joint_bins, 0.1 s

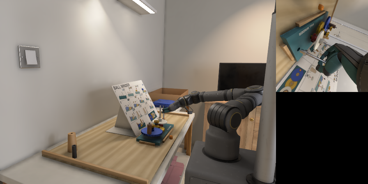R joints 130 75 86 117 -6 44 -157, 392 -244 103, 88 -14 -45, 17 99 3, 0, tips 15 29 90, 16 45 92, 5 37 55. Torso joints 440. Base. Camera 82 794 391, 41 -90 -15, -91 -42 1

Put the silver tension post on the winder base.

128 129 128 128 127 128 129 1 128 128 128 128 128 128 128 128 128 128 128 128 128
